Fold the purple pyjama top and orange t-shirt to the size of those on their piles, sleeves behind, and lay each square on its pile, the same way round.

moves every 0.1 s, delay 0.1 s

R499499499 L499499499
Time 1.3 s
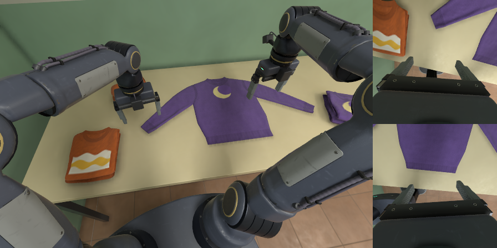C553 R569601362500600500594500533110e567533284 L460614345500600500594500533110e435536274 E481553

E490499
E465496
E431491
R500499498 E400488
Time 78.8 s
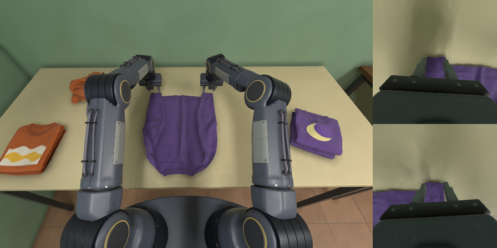C555 R531658424500594535600500500044e554579333 L455658424500594534600500499043e449574331 E500554

R499508498 L501509499
R500510498 L501511499
R499512498 L502512500
R499512498 L502511500
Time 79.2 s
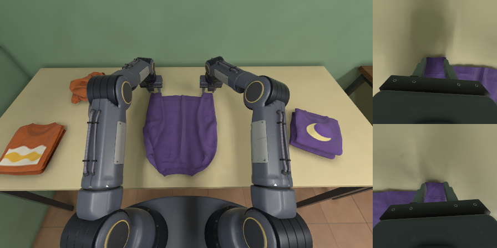C555 R531663424500594535600500500044e554580333 L456663425500594534600500499043e449577332 E500554

R499510498 L502510499
R500507498 L501506499
R500503498499500500500 L501503499
L500500499501499499500
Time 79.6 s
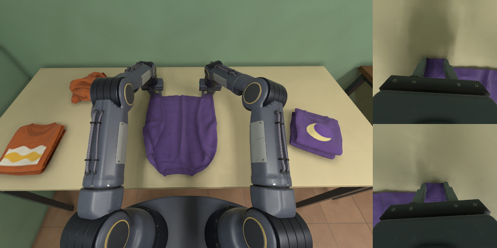C555 R530666424500594534600500500044e554582334 L456666425500594534600500499043e450579333 E500554

hold
L500499499500500500500
hold
hold
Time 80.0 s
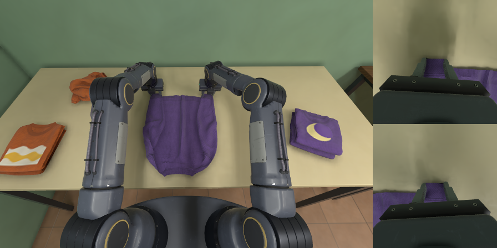C555 R530666424500594534600500500044e554582334 L456666425500594534600500500043e450578333 E500554

hold
hold
hold
R500499498
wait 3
L500500499
R500501499 L500501499
R500502500 L500502500
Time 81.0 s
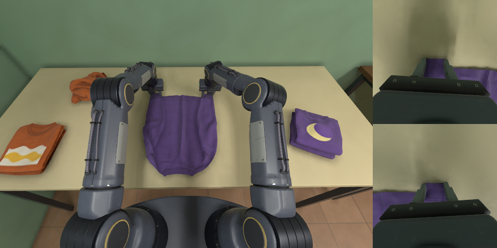C555 R530666423500594534600500500044e554582334 L456666425500594534600500500043e450579333 E500554

R501502500 L500503500
R500503500
R500503500
R500503499500500500490 L500503499500500500490
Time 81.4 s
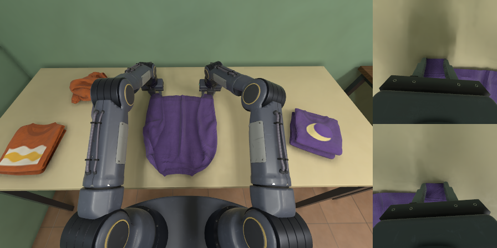C554 R530667424500594534600500500044e554583335 L456667425501594534600499500043e450579334 E500554

R500503499500500500490 L500503499500500500490
R500503499500500500490 L500503499500500501490
hold
L499503499499500501503
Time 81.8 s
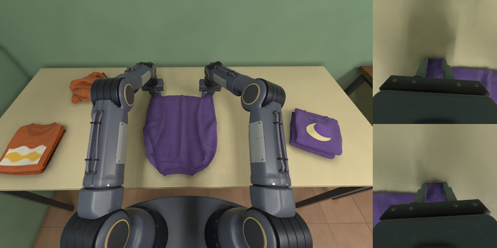C554 R530667424500594534600500500034e554583335 L457667425501594535600500500033e450579334 E500554

hold
R500503498500500500493 L499503499500500500494
hold
L500502498500500500490
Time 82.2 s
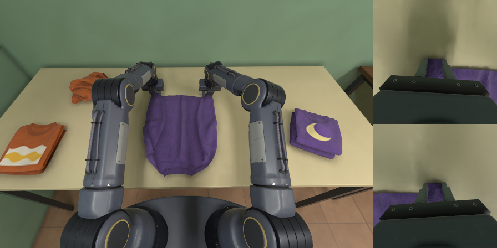C554 R530667424500594535600500500034e554583335 L456667426501594535600499500037e449579334 E500554

L500503499500500501490
L500503499500500501490
R501503499
hold
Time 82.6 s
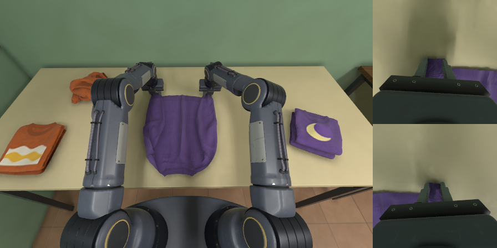C554 R530667424500594535600500500028e554583335 L457667426501594535600499500028e450579334 E500554

hold
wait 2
R500503499499500500493 L499503498499500500494
hold
hold
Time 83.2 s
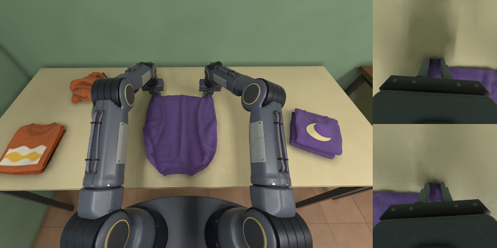C554 R530667424500594534600500500028e554583335 L457667426501594535600499500027e449579334 E500554

hold
L499503499
R500503498
R500503498500500500492 L499503499500500501491
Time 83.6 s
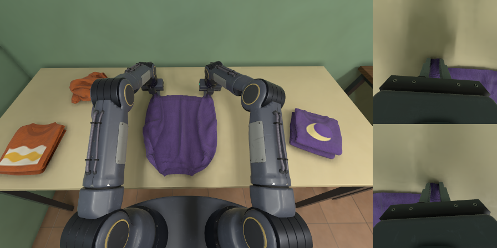C554 R530667424500594534600500500021e554583335 L457667426501594534600499500021e449579334 E500554

hold
hold
hold
R500503498500500499495 L499503498499500500495
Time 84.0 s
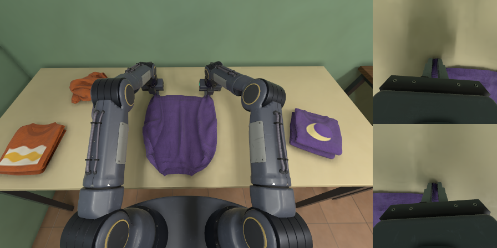C554 R530667424500594534600500500008e554583335 L457667426501594535600499500007e450579334 E500554

hold
hold
L499504498500500501500
R500503499499500500495
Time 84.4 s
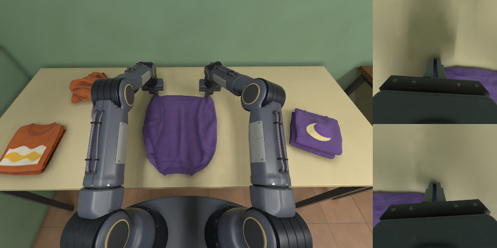C554 R530667424500594535600500500007e553583335 L457667426501594535600499500006e450579334 E500554

L499503498
hold
R500503498500500500500
L499504499499500500495
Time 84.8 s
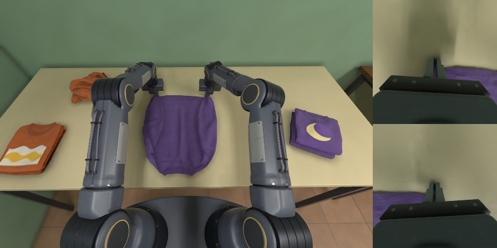C554 R530667424500594534600500500004e553583335 L457667426501594535600499500006e450579334 E500554

hold
L499503498
hold
hold
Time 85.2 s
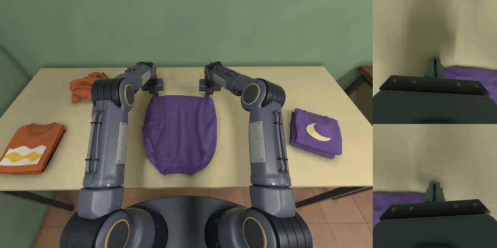C554 R530667424500594534600500500004e553583335 L457667426501594534600499500004e450580334 E500554

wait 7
R500497498 L500498498500500501500
R500491496 L500491496
R498482495 L502482495
R496475494 L503475493
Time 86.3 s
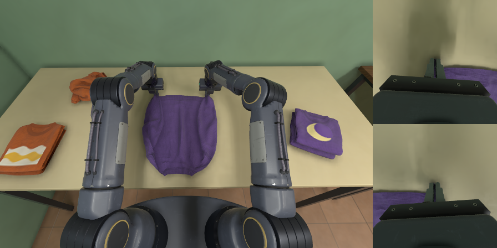C555 R530663423500594534600500500004e554580333 L457663424500594534600500500004e450576332 E500554

R494476493500499501500 L505477492
R492480492499499502500 L507480492499501498500
R489483491499498505500 L512483491499502495500
R483484490499498507500 L516484490499502493500
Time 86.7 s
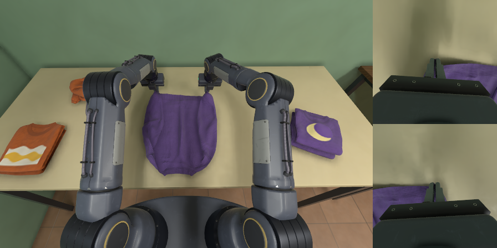C555 R526655420496594533600504501004e555574331 L460655421504594534600497499004e449570329 E500554

R480486489499498508500 L520487488498503492500
R476489488498497508500 L522489488498503492500
R476491489498497508500 L522491488499503492500
R476494489498497508500 L523493488499503492500
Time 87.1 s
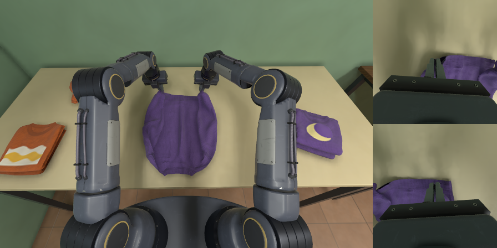C555 R517650416484594531599515505004e556571329 L469650417516594531599485495004e447566326 E500554

R480498490499497509500 L520498489498502492500
R482503490499497509500 L518504490498502491500
R484510490498497509500 L516510491498503491500
R484514490498498509500 L515514491498503491500
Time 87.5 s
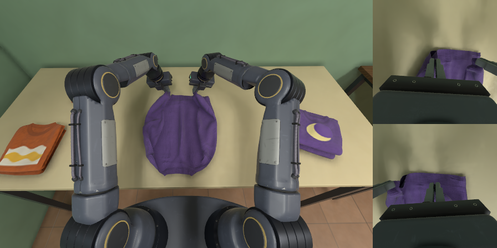C554 R508652412470592527595529509004e559572329 L477652413529592527596472491004e444566326 E500554

R485520490498498509500 L515520491498503491500
R486523491498497509500 L514523491498502491500
R489521493498497507500 L511522493498502493500
R493516495499499505500 L507516495499502495500
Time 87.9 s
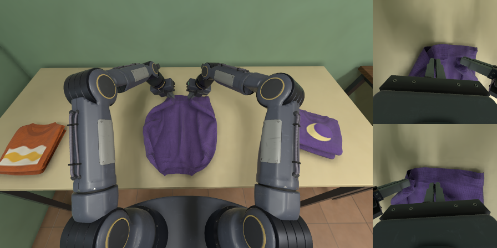C555 R503661409459588523591539511004e563578331 L483661409540589523592461489004e440571329 E500554

R496508497500500503500 L503508497500501497500
L501502498
hold
hold
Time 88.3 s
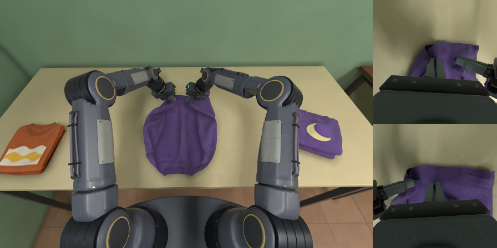C555 R502663409458588524591541511004e563580332 L483663409542588523591460489004e439573330 E500554

hold
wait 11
R500499499500500500510 L501499501
R501499499500500500526 L502498504
L503498506
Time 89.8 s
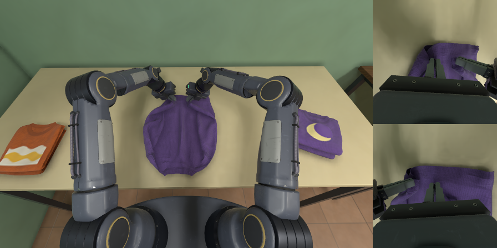C555 R502662409458588523591541511004e563580332 L484663410542588523591460489004e440573330 E500554

R502499499500499499500 L504499507
R503497499 L504499506
R504494499500500499500 L503499505
R505490499500501498500 L502499505
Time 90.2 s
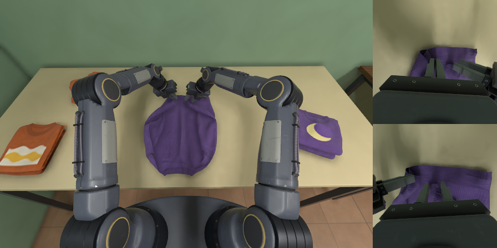C555 R504661409459588523591539511030e564579332 L485663413542588523591460489004e441576331 E500554

R506487498500501498500 L502499505
R507484499500501498500 L502499503
R508483499500501498500 L501499502
R506485499 L500500501
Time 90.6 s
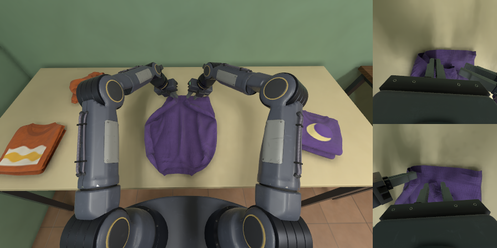C555 R507655409462589524593537510030e564575330 L486663415542588523591460489004e443578332 E500554

R504488499500500499500 L500500500
R502493499
hold
hold
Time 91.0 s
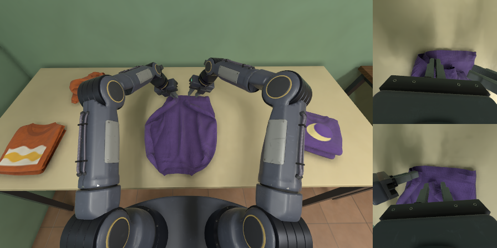C555 R508653409463590523593536510030e564573329 L486663415542588523591460489004e443578333 E500554

R500499499
hold
L500499499501500500510
L500499499501500499506
L500499499500500499516
hold
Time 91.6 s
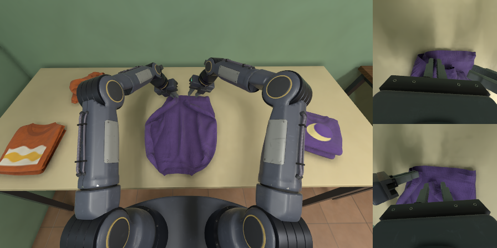C555 R508652409463590523593536510030e564573329 L486663415542587524591459489014e442578332 E500554

L500499499500500500516
L500498499
hold
hold
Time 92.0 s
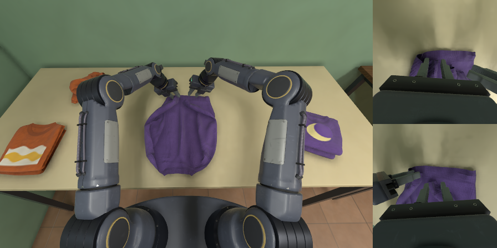C555 R508653409463590523593536510030e564573329 L486662415542587524591459489030e442578332 E500554

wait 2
R502495498500501497500 L496489498500499502500
R505491496501502494500 L492479498500499504500
R506487494501502492500 L487472498500499506500
R506487494501502491500 L483472496500498508500
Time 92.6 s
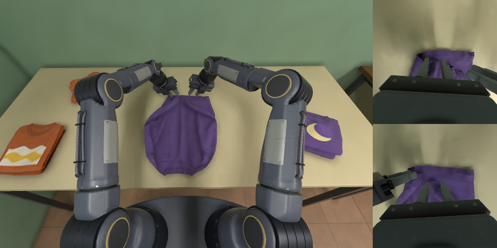C555 R509650407470592525595529508030e562569327 L483656415538589524593464490030e443573330 E500554

R503488495501502492500e491490495 L478475490499498508500
R500491494501502494500 L475481482499498508500
R499492495502502495500 L473486473498498508500
R499493495502502495500 L472488465498498507500
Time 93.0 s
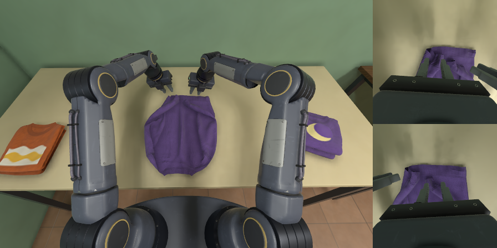C555 R510646406479594527598520506030e558564324 L473647408526594524597475494030e442562323 E500554

R499494495502501495500 L472490459498498507500
R499495496501501495500 L473492455498498508500
R498495496501502495500 L475493454498499508500
R498496495502502495500 L477495454499499508500
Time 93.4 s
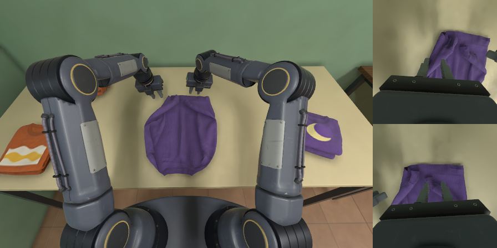C554 R509644404487595529599513504030e554561323 L461644391515596522599485496030e439548310 E500554

R497496494502501495500 L481497456499498506500
R497497494502501496500 L485499457499499505500
R493497495502501497500 L487500458499499504500
R491498494502501497500 L487500458499499504500
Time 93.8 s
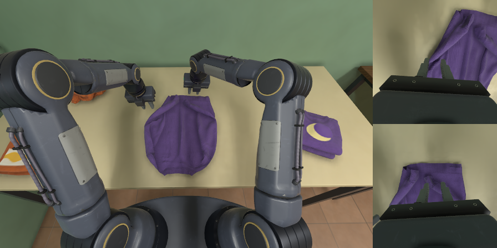C554 R507643402493594532600506502030e550559321 L454643373508597522600493499030e437539298 E500554

R487498493502501497500 L488500458499499503500
R485497493503501497500 L490502456499500503500
R484497493503501497500 L491503455500500503500
R483498493502501498500 L493504456500499503500
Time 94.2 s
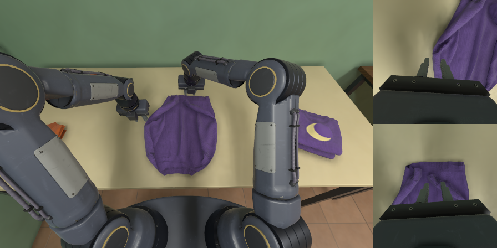C554 R502642400497594535600503501030e544557319 L450644357504598521600496499030e434534286 E500554

R485499494502501498500 L496504463
R489500496 L498503474499500502500
R494500497 L499502485
hold
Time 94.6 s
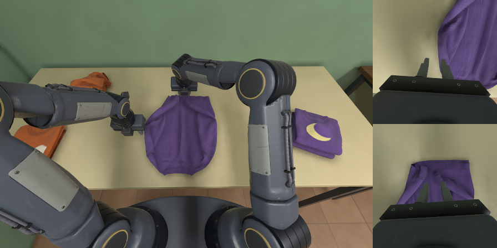C554 R496642399500593537600500500030e540556319 L448646344501598521600499500030e433532279 E500554

R501499499
hold
R499499498 L501499499
R492499496 L503500497
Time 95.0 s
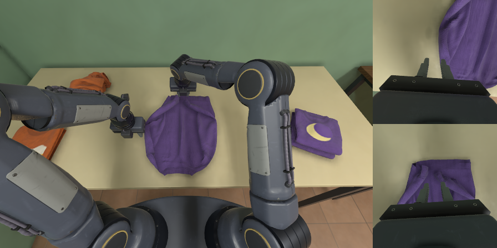C554 R496642398500593537600500500030e540556319 L448646343500598521600500500030e432532279 E500554

R483500493499500500497 L505502494499500500497
R472502489497500499500 L507505492498500500500
R465503487496500500500 L509507490498500500500
R462506485496500500500 L510508490498500500500
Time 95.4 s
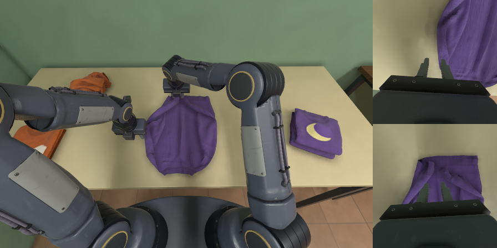C554 R485643395500594534600500500028e533559319 L450648340500598518600500500027e434532280 E500554

R465507485496500500496 L509509491498500500497
R465509485496500500500 L509510492497500500500
R467509487497500500500 L507511494497500500500
R469513487497500500500 L506511495
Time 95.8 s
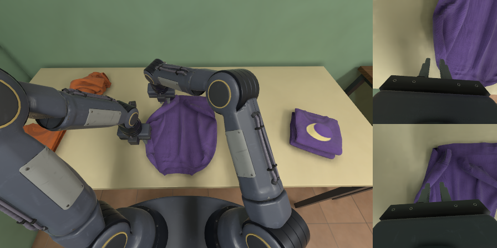C554 R471647389501596529600499500024e523564320 L454653338500599515600500500024e437532284 E500554

R471517487 L506512496
R473522488498500500500 L505513496
R474526488 L505514497
R480523490499500501500 L503512498
